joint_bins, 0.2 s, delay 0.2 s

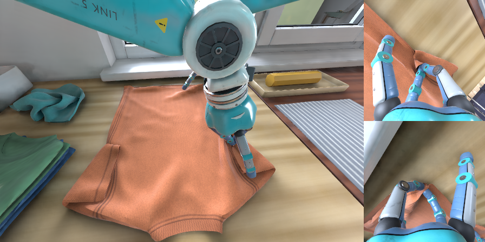R joints 75 30 -83 61 85 -71 -133, 558 -161 11, 1 0 -100, -100 1 -1, 0, tips 0 -9 120, 84 0 118, 0 4 117, -84 0 118. L joints 83 5 -93 88 -108 50 14, 315 -150 22, -1 -37 -93, -1 -93 37, 0, tips 0 1 123, 76 0 122, 0 -4 127, -75 0 122. Torso joints 401. Base. Head -8 45. Camera 158 -11 255, 70 -10 -71, -14 -99 0

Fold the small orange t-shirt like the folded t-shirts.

128 129 128 130 128 128 129 0 128 131 125 128 128 128 128 125 124 129 128 129 128 128 128 128 128 128 128 0 128 128 128 128 128 128 128 128 128 128 128 128 128 128 128 128 128 128
